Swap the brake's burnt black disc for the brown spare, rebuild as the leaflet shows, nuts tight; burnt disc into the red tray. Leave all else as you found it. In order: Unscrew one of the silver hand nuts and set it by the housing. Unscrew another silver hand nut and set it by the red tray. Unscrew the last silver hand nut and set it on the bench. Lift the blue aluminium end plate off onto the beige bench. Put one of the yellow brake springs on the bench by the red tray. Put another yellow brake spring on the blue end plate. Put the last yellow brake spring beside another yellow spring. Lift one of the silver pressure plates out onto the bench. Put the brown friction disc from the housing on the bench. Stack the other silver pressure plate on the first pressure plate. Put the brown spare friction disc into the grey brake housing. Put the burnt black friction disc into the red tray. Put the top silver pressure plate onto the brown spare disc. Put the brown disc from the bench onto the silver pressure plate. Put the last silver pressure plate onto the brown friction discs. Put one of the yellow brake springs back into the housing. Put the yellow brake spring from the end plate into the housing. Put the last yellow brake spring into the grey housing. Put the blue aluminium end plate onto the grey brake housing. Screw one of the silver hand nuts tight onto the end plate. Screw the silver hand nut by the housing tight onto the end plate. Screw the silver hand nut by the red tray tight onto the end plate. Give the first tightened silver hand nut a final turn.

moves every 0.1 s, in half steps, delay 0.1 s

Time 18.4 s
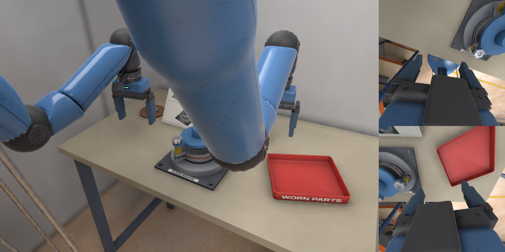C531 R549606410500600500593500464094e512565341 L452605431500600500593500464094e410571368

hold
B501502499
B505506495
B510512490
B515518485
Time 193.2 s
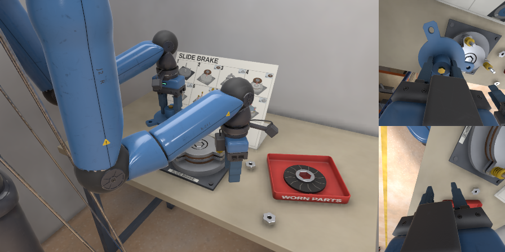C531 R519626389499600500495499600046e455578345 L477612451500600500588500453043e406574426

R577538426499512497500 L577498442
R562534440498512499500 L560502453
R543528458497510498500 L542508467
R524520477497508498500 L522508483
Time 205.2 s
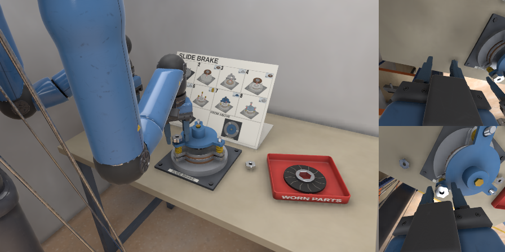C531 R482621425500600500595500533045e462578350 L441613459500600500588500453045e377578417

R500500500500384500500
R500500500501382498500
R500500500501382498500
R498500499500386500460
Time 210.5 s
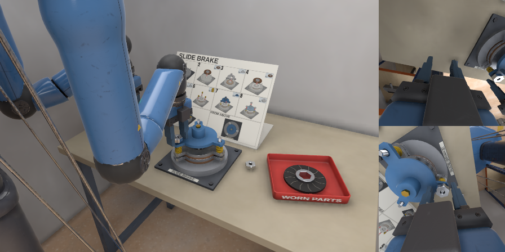C531 R482622426500600500437500422045e462578350 L441613459500600500588500453045e377578417

R500500500500384500500
R500500500500384500500
R500500500500382500500
R500500500500382500500
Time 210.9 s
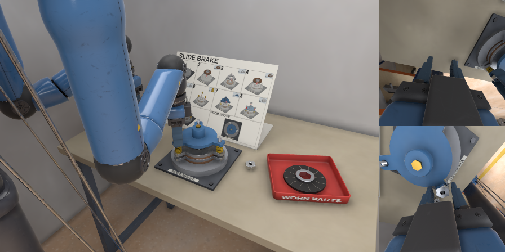C531 R482622426500600500522500402045e462578350 L441613459500600500588500453045e377578417

R500500500500382500500
R500498500500382500500
R499498497500384500500
R499500497500384500500
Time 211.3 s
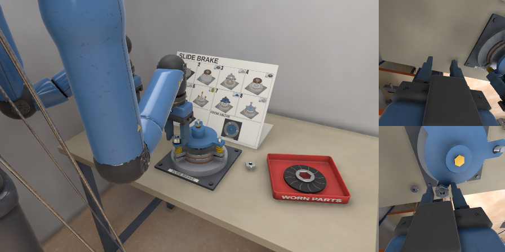C531 R482622426500600500590500456045e462578350 L441613459500600500588500453045e377578417

R500500500498382499500
R500500500498382499500
R500500500500384500500
R500500500500384500500
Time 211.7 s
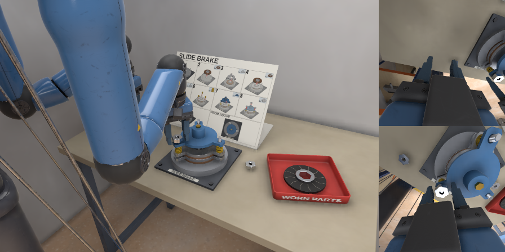C531 R482622425500600500590500543045e462578350 L441613459500600500588500453045e377578417

R500500500500382500500
R500500500500382500500
R500498500500382500500
R500498500500388500460
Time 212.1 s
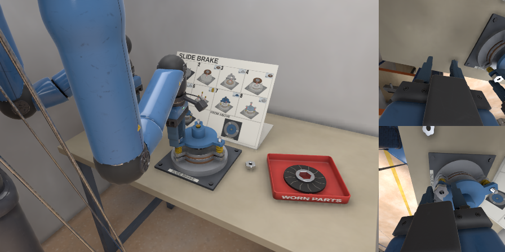C531 R482622426500600500523500597045e462578350 L441613459500600500588500453045e377578417

R500500500500410500460
R500500500500436500460
R500500500500466500500
hold
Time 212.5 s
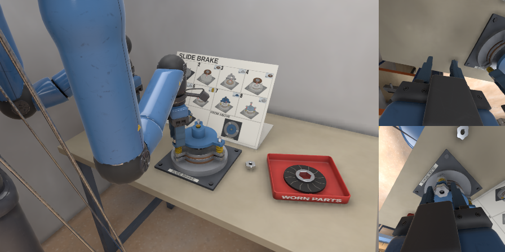C531 R482622426500600500463500593037e462578350 L441613459500600500588500453045e377578417

R500500500500498500466
hold
hold
hold
R500500500500548500500
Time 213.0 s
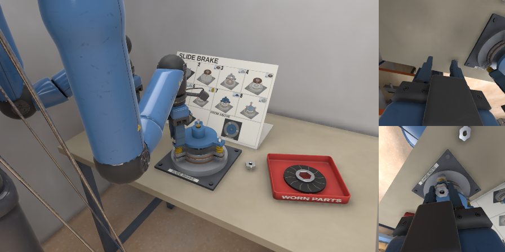C531 R482622425500600500461500592033e462578350 L441613459500600500588500453045e377578417

R500500500500596500500
R499500502500612500500
R499500502500612500500
R499500502500612500500
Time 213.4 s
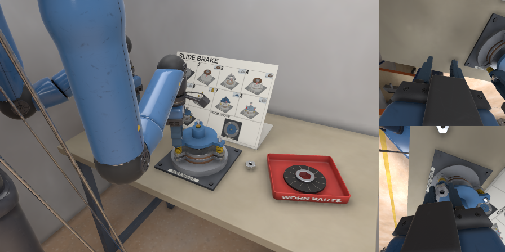C531 R482622425500600500518500598033e462578350 L441613459500600500588500453045e377578417

R499500502500612500500
R501500503500612500500
R501500503500612500500
R501500503500612500500
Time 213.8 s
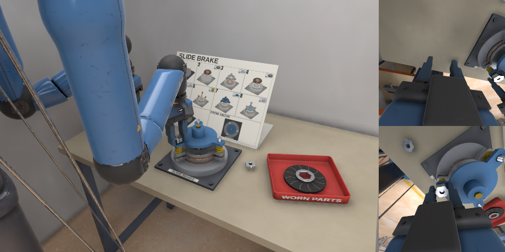C531 R482622425500600500586500552033e462578350 L441613459500600500588500453045e377578417

R501500503500612500500
R501500503500612500500
R502500504500614500500
R502500504500614500500
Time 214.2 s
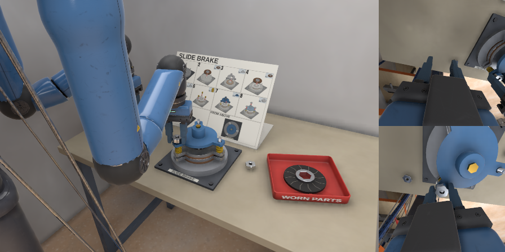C531 R482622425500600500595500469033e462578350 L441613459500600500588500453045e377578417

R502500504500612500500
R502500504500612500500
R503500502500612500500
R503500502500612500500
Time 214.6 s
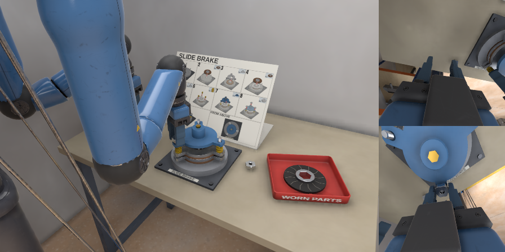C531 R482622425500600500538500408033e462578350 L441613459500600500588500453045e377578417

R503500502500612500500
R503500502500614500500
R504500500500614500500
R504500500500612500500
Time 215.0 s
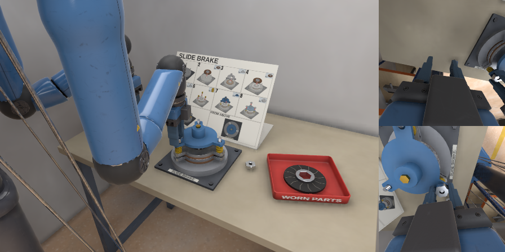C531 R482622426500600500455500410033e462578350 L441613459500600500588500453045e377578417

R503500499500612500500
R503500499500612500500
R503500499500604500512
R503500499500566500500
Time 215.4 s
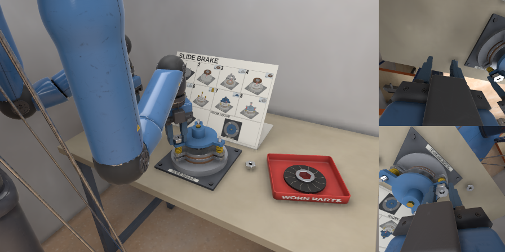C531 R482622426500600500403500475033e462578350 L441613459500600500588500453045e377578417

hold
hold
hold
hold
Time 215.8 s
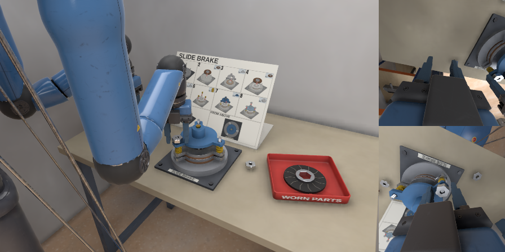C531 R482622426500600500400500504045e462578350 L441613459500600500588500453045e377578417

R498500499500492500500
R498498499500450500500
R500498500500406500500
R500500500500386500500
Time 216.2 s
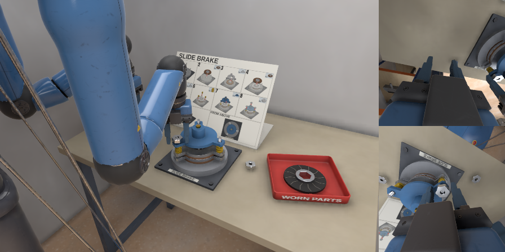C531 R482622425500600500401500488045e462578350 L441613459500600500588500453045e377578417

R500500500500382500500
R500500500500384500500
R500500500500384500500
R500500500498382499500
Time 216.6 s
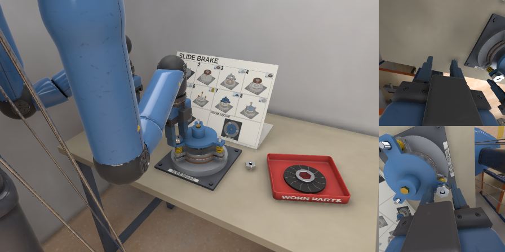C531 R482622426500600500446500416045e462578350 L441613459500600500588500453045e377578417

R500498500498382499500
R500498500500382500500
R500500500500382500500
R498500499500382500500
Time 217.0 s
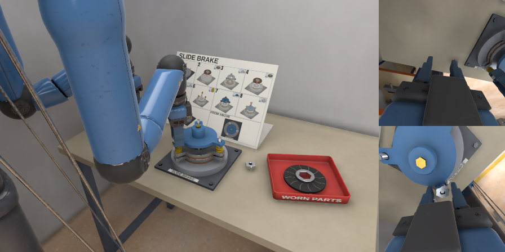C531 R482622426500600500533500405045e462578350 L441613459500600500588500453045e377578417

R498500499500382500500
R500500500500384500500
R500500500500382500500
R500500500500382500500
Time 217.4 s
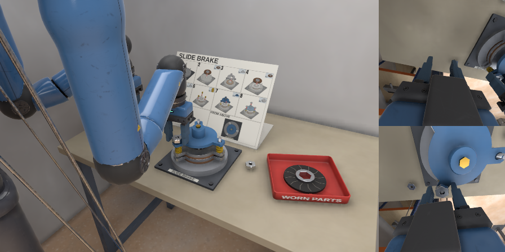C531 R482622426500600500594500466045e462578350 L441613459500600500588500453045e377578417

R500500500500384500500
R500500500500384500500
R500498500500382500500
R500498500500382500500
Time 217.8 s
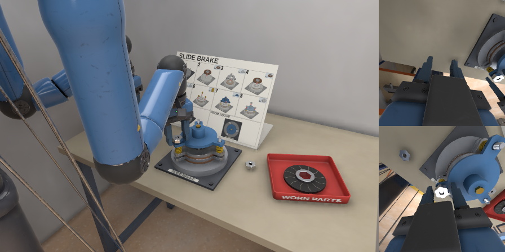C531 R482622426500600500585500552045e462578350 L441613459500600500588500453045e377578417

R500500500501382498500
R500500500501384498500
R501500498500388500460
R500500500500408500460
